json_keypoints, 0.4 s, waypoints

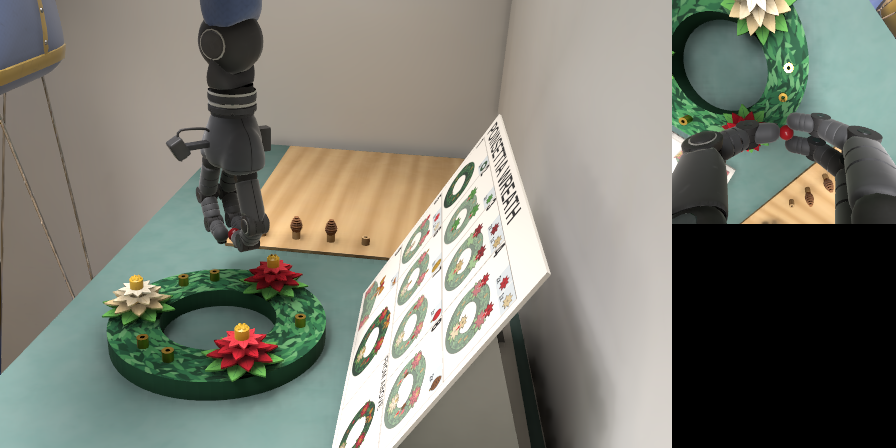R 594 -319 72, 0 1 -100, -59 81 1, 6, tips 0 -16 158, 15 12 160, -15 13 160. Base. Camera 797 -1172 476, -7 92 -40, 99 10 3
{"arm": {"points": [594.5, -319.8, 192.3, 602.0, -329.4, 72.2, 586.7, -308.4, 72.4], "thumb": [0.0, -16.0, 158.2], "index": [15.2, 12.4, 160.1], "middle": [-15.2, 12.5, 159.7]}, "base": [0.0, 0.0, 0.000]}

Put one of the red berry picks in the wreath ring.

{"arm": {"points": [572.3, -341.8, 181.2, 577.5, -349.7, 61.1, 565.8, -333.5, 61.2], "thumb": [0.0, -12.6, 156.7], "index": [15.2, 9.8, 158.3], "middle": [-15.2, 10.7, 159.0]}}
